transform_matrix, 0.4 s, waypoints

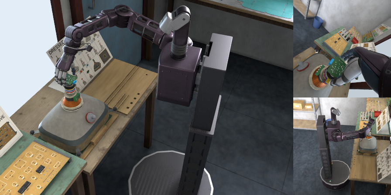R 513 112 1049, 1 1 -100, 14 99 1, 70, tips 13 -2 105, 18 81 106, 3 81 105, -11 81 102, -23 82 89. Base. Camera -118 1130 2067, 18 -69 -70, -96 -28 3
matrix: -0.990 0.139 0.014 0.513 0.139 0.990 0.007 0.112 -0.013 0.009 -1.000 1.049; gripper: 0.070; thumb: 0.013 -0.002 0.105; index: 0.018 0.081 0.106; middle: 0.003 0.081 0.105; ring: -0.011 0.081 0.102; little: -0.023 0.082 0.089
base: 0.000 0.000 0.000

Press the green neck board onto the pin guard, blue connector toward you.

matrix: -0.990 0.138 0.013 0.512 0.138 0.990 0.006 0.095 -0.012 0.008 -1.000 1.062; gripper: 0.071
